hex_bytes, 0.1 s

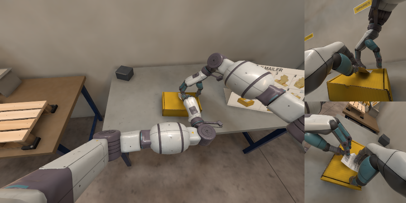R 258 583 565, 11 99 -6, -98 12 15, 61, tips 21 17 153, 30 98 155, 6 99 154. L 215 567 498, -1 57 82, 41 75 -52, 0, tips 21 -53 152, 29 -65 154, 6 -63 153. Base. Head 3 49. Camera 1497, 0 76 65, 100 0 0

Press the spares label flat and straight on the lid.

8078078398008008007D1800800800800800800800800800800800800800800800FFF800800800800800800800800800800800800800800
